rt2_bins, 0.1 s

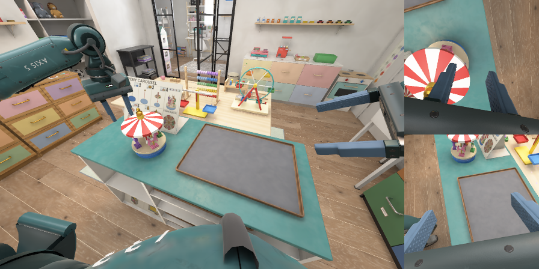R 364 -178 399, 35 73 -58, 94 -29 20, 110. L 443 358 309, 2 0 -100, -78 63 -1, 44. Base. Camera 112 16 558, 74 14 -66, 19 -98 0

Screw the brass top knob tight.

0 128 128 128 128 128 128 0 127 128 128 128 128 128 152 128 128 128
